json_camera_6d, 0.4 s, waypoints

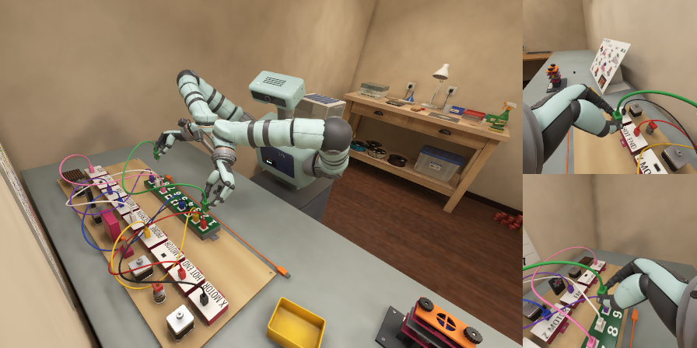R -359 -74 820, -55 83 -12, -74 -42 53, 5, tips 13 27 104, 14 50 105, 6 38 53. L -130 71 575, -55 82 -12, -74 -42 53, 4, tips 13 -27 105, 13 -50 106, 5 -38 53. Base. Camera 565, 12 -85 -51
{"right": {"position": [-0.359, -0.074, 0.820], "rotation": [-0.388, -0.376, -0.841, -0.740, -0.418, 0.528], "gripper": 0.005, "thumb": [0.013, 0.027, 0.104], "index": [0.014, 0.050, 0.105], "middle": [0.006, 0.038, 0.053]}, "left": {"position": [-0.130, 0.071, 0.575], "rotation": [-0.392, -0.382, -0.837, -0.735, -0.417, 0.534], "gripper": 0.004, "thumb": [0.013, -0.027, 0.105], "index": [0.013, -0.050, 0.106], "middle": [0.005, -0.038, 0.053]}, "base": [0.000, 0.000, 0.000]}

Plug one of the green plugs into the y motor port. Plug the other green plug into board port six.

{"right": {"position": [-0.366, -0.075, 0.824], "rotation": [-0.389, -0.376, -0.841, -0.739, -0.418, 0.528], "gripper": 0.000, "thumb": [0.015, 0.041, 0.100], "index": [0.016, 0.035, 0.100], "middle": [0.005, 0.037, 0.053]}, "left": {"position": [-0.147, 0.081, 0.579], "rotation": [-0.387, -0.384, -0.838, -0.738, -0.416, 0.532], "gripper": 0.000, "thumb": [0.015, -0.042, 0.100], "index": [0.016, -0.034, 0.100], "middle": [0.005, -0.037, 0.054]}, "base": [0.000, 0.000, 0.000]}
